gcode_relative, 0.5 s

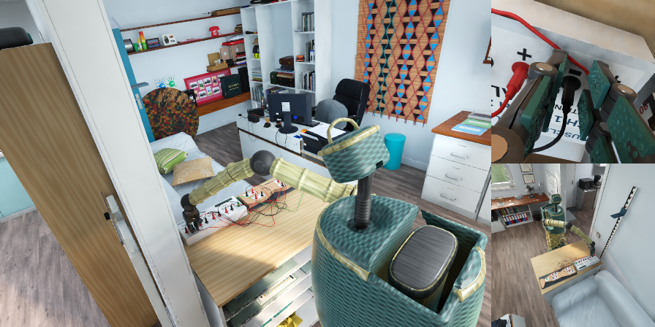R 949 171 909, 29 -5 -96, 14 99 0, 23. Base. Camera -257 654 1954, 69 -54 -48, -66 -74 -13

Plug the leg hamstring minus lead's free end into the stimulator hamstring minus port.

G91 G1 X-0.5 Y-0.3 Z0.2 A0.0 B0.0 C0.0 S24.2
